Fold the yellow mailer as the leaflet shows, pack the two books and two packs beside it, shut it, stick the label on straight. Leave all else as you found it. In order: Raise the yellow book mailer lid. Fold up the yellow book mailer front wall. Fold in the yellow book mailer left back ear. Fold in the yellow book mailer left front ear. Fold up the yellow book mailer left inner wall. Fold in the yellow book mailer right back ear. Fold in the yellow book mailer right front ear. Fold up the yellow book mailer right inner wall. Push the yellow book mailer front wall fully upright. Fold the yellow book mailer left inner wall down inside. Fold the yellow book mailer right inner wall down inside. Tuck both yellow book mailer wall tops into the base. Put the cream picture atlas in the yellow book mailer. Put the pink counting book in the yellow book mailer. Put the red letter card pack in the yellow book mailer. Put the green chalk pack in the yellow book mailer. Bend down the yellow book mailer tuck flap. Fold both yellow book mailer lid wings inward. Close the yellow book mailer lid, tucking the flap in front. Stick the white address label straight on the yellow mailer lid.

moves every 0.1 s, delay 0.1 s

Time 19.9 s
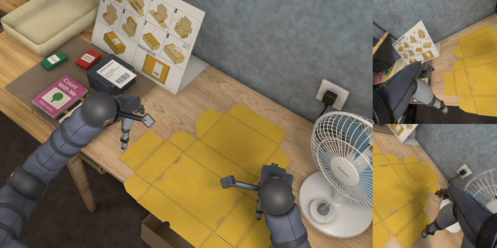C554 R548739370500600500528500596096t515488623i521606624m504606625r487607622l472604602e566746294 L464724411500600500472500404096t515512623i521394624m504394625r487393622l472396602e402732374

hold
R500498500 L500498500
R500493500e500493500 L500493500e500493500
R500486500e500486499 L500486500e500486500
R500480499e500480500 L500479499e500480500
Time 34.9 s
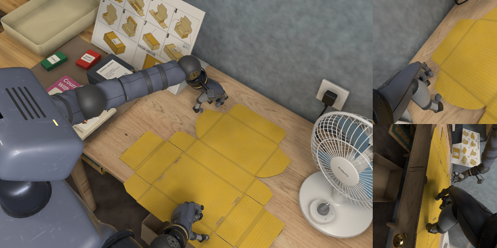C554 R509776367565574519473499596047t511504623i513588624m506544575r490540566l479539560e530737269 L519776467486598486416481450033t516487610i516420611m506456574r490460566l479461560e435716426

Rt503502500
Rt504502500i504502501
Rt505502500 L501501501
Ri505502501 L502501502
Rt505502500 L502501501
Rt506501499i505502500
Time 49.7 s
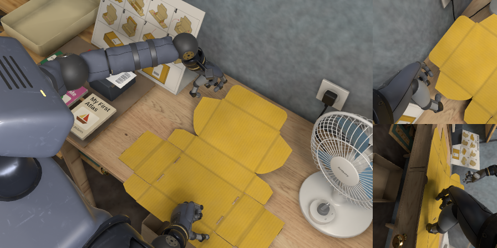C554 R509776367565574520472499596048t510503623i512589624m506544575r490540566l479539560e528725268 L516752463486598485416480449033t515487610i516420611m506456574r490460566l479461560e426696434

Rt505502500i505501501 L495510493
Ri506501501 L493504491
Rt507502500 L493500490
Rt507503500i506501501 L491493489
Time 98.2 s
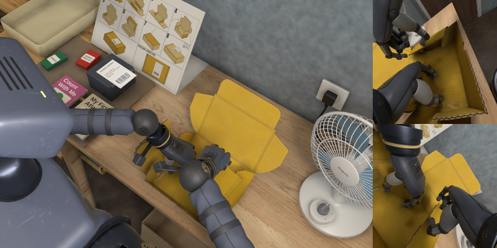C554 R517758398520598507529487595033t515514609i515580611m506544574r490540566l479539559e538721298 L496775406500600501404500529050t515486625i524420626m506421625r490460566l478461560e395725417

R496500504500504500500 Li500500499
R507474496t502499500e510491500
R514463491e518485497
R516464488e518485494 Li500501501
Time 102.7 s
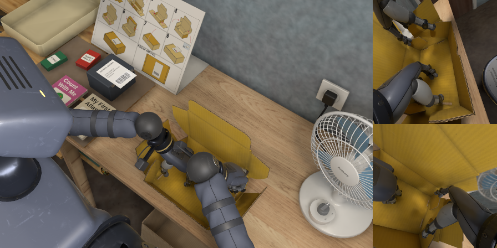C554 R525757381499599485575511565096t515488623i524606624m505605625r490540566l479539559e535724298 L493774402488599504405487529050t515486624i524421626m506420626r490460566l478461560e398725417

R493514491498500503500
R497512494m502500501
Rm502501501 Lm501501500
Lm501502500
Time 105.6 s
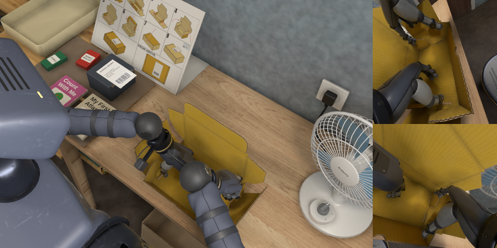C554 R522759378500599486575509565096t515488623i524606624m506606625r490540566l479539559e534725295 L493774401488599505405487529049t515486624i524421625m506422626r490460566l478461560e399724418

Rm502505501
L499511502499501504500m501490502
L500510503495505507500i500498500
L501510505492508509500m502489502
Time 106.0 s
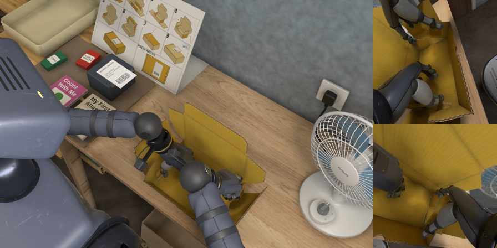C554 R522759378500599486575509565096t515488623i524606624m506606626r490540566l479539559e534725295 L493774402488599504405487530049t515486624i524421625m506422626r490460566l478461560e399724418

L501510506490509509500
R502512500 L501510506489510509500
Rm503506500 L501510505489510510500i500501500m501488503
L501510505489510510500
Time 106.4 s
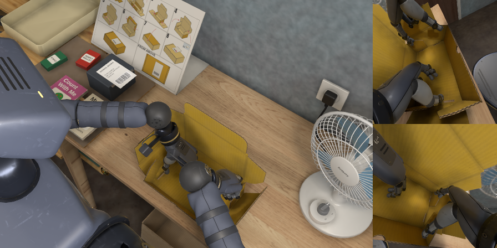C554 R522759378500599486575509565096t515488623i524606624m506606626r490540566l479539559e534725295 L493774403479598494411484544050t515486624i524420625m507422624r490460566l478461560e405721420

L501510505489510510500m501487504
L500510504491508508500m501486504
L498510500499501504500m500486504
L496511497506494499500m500485504
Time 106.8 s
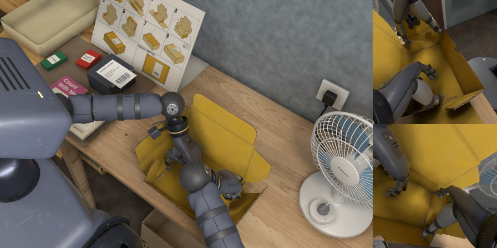C554 R522759378500599487575509565096t515488623i524606624m506606626r490540566l479539559e533725295 L494773405469593483420484557049t515486624i524421625m507423624r490460566l478461560e414719421

Rm503507499 L495511496509492497500e480505501
L496511495510491497500m500484504e480504500
R502511500 L496512495510490497500
L496512495510491497500
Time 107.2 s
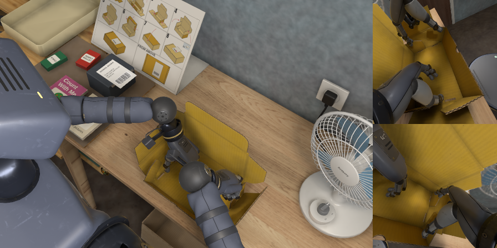C554 R522759378500599486575509565096t515488623i524606624m506607625r490540566l479539559e533725295 L493773403477597492413483546049t515486624i524421625m507422625r490460566l478461560e407720422

R502510500m504506500 L496512496510491497500
L497512496508491497500m500484503
L498511498505495499500
Rm503506501
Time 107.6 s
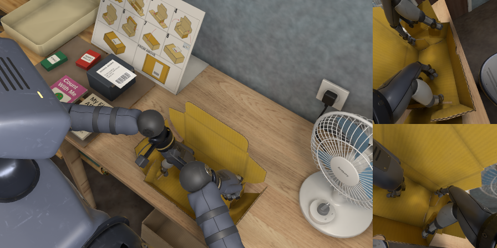C554 R522759378500599486575509565096t515488623i524606624m506607625r490540566l479539559e533725295 L493774402487599504406487530050t515486624i524421625m506421625r490460566l478461560e399723420

hold
hold
L500492501t500503500i500497500m500481502
R501511500 L501473500i500496501
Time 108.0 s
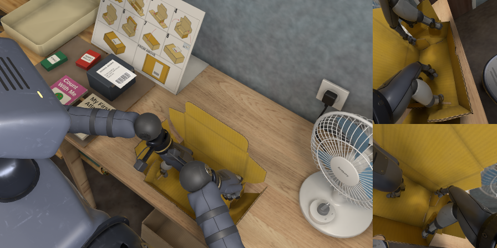C554 R522759378500599486575509565096t515488623i524606624m506606625r490540566l479539559e534725295 L493774401488599505405487529050t515486624i524421625m506421626r490460566l478461560e398723419

L503460500i500497500m500497499
Rm504507500 L500459497m500511498
L489473484499503497500m500513498
R500510498 L477490470499507493500m500509499
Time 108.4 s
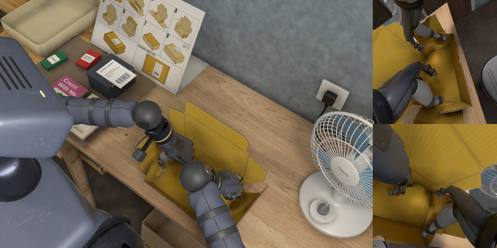C554 R522759378500599486575509565096t515488623i524606624m506606625r490540566l479539559e533725295 L492759400486599505406485529060t515489624i524417625m506409627r490460566l478461560e400719423

L470500462500508492500i500501500
Rm503505500 L469505461500508491500
L475513468499507492500
R500511499 L483519477499505495500
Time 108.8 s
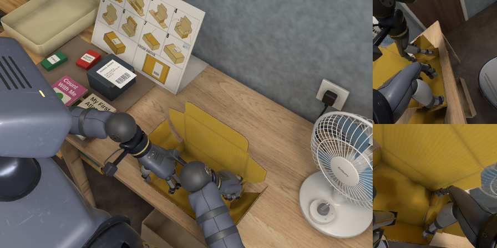C554 R522759378500599486575509565096t515488623i524606624m507609625r490540566l479539559e533725295 L480756385499600506408497539056t515489624i524418625m506417626r490460566l478461560e386722420

Rm503503500 L495521492500503498500
Rm502502500 L504519504
R501510499 L510510511
Rm502501501 L512501513
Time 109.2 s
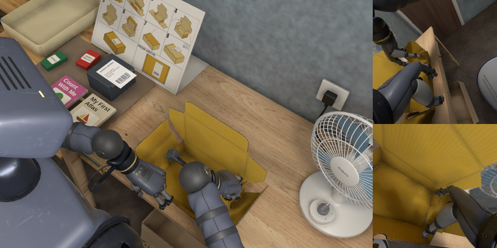C554 R522759377500599486575509565096t515488623i524606624m507609625r490540566l479539559e533725294 L476764380505600506410502544056t515489624i524418625m506417626r490460566l478461560e380723417

R500510498m502500501 L513498515
Rm502500502 L512499514
R498513497500500500500m502499502 L508500509m500500499
R497516496504500495500m502498502e498502489
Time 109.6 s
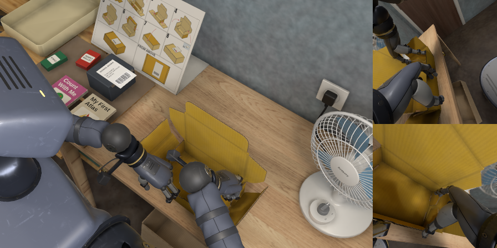C554 R522759377500599486575509565096t515488623i524606624m507609624r490540566l479539559e533725294 L481764385505600506410502544056t515489624i524418625m507418626r490460566l478461560e383722419

R496517494505500494500
R496516495505500495500m502496502 L499500501
R498513497502499498500m501494502 L487498501500500499500
Rm501491503 L472495503500500497500m499499501
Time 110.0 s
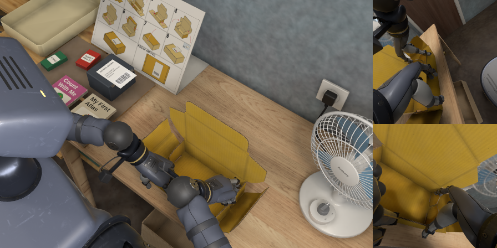C554 R521762376513599497576492565096t515488623i524606624m507613624r490540566l479539559e532726289 L481764386505600506410502544055t515489624i524418625m507418625r490460566l478461560e383722419

Rm501490503 L462492514499500495500
Rm501489503 L459490527499500494500
R501508500t501501500m501487503 L458490532500501493500
Rm501486503 L458489532500501493500
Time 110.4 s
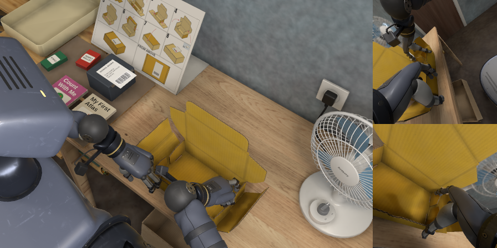C554 R521762376515599499575490565096t515487623i524606624m507613624r490540566l479539559e532726289 L466760392512599505411508544056t515489624i524418625m506417626r490460566l478461560e364711422

R501509499t501502501m501485503 L458489532500501494500
Rm501485503 L461489533500501494500
Rt501504501m501484503 L474491538500500495500
R501509499m501483503 L491493542500500495500
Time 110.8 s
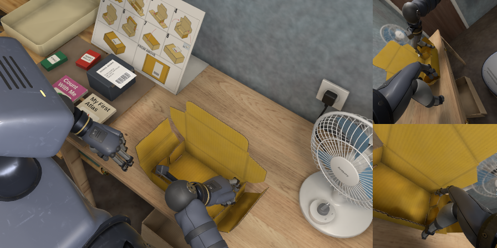C554 R521762377515599499575489565096t515486622i524606624m507611624r490540566l479539559e532726289 L448755406522597506413517546056t515489624i524418625m506417626r490460566l478461560e344685424

Rm500482503 L512496538
Rt500502501m500482503 L529499532
R500509499m500482503 L536500528
Rm501481503 L534500526
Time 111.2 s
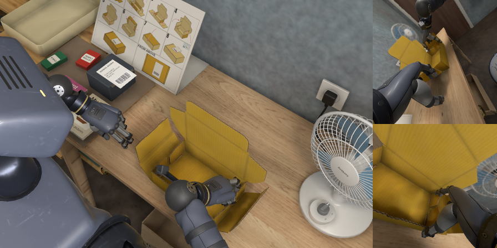C554 R521762377515599499575489566096t515487623i524606624m506610624r490540566l479539559e532726289 L451752422527596506414521546056t515489624i524418625m506417626r490460566l478461560e345684426

R500509498 L521500516
Rt501504501m501481503 L507500505
L501501500
Rm501481503
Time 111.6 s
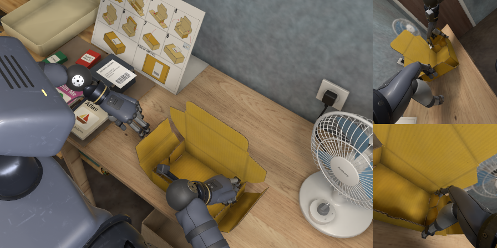C554 R522762377515599499575489566096t515487623i524606624m506608625r490540566l479539559e532726289 L461752429526596505414521546056t515489624i524418625m506417626r490460566l478461560e353691429

hold
Rt500502501
Rm501480503
hold
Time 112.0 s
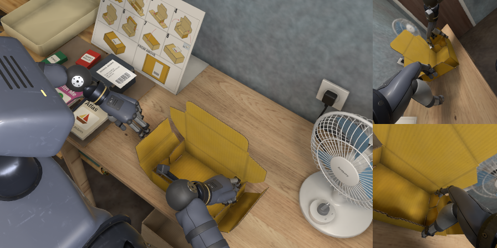C554 R522762377515599499575489566096t515487623i524606624m506608625r490540566l479539559e532726289 L461752429527596506414521546056t515489624i524418625m506417626r490460566l478461560e353691429

hold
L506500498500501500500
Rt500503501 L512500496
Rm500480503 L513499494500502500500m501500500
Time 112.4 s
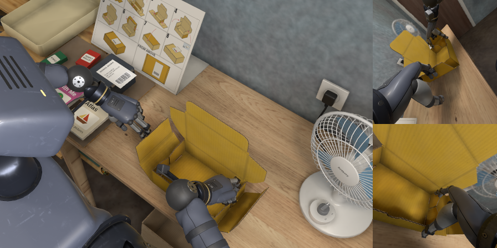C554 R521763377514599498575490566096t515488623i524606624m507599627r490540566l479539559e532726289 L462752428527596505414521547056t515489624i524418625m506417626r490460566l478461560e354692429

Rm499508499 L511497494
Rt500499500m499516498 L509496493500502500500
Rt500498499m500515498 L508496493
L508497493500502501500
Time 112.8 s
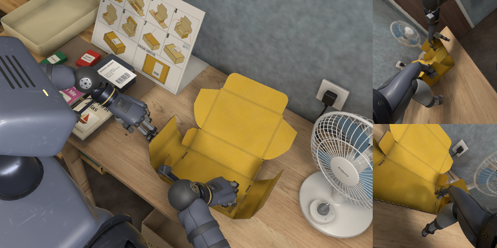C554 R521764377512599496575493566096t515489624i524606624m506602626r490540566l479539559e532726289 L467751425527596505415521549056t515489624i524418625m507418626r490460566l478461560e357695430

Rm500503499 L508497494
L506498496500501500500e505499503
hold
hold
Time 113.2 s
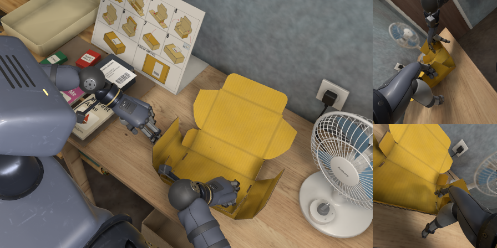C554 R521764377512599496575494566096t515488623i524606624m506606625r490540566l479539559e532726289 L470750423526596504416520551056t515489624i524418625m507418626r490460566l478461560e360696431

hold
hold
L500500499
L499499498
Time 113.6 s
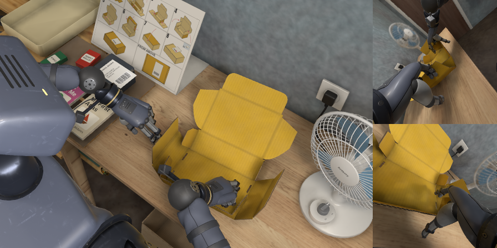C554 R521764377512599496575494566096t515488623i524606624m506607625r490540566l479539559e532726289 L470750424526596504416521551056t515489624i524418625m507418626r490460566l478461560e361695431

L498499499
hold
hold
hold
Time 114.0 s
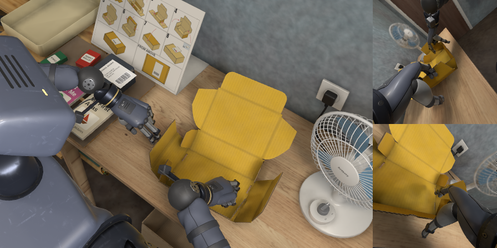C554 R521764377512599496575494566096t515488623i524606624m506607625r490540566l479539559e532726289 L469750423526596504416521551056t515489624i524418625m507418626r490460566l478461560e360695431

R504488500 L500479499500499501500t500497500i500503500m500503500
R509475501 L503461497500498502500t500493500m499504499r500500499l501499499
R511470502499500501500 L514468489500494506500t501483498i499508499m499508498r500500497l501499498
R513473505499499502500 L525485481499490511500t501500500i500501500m500501500r500500501l501500500
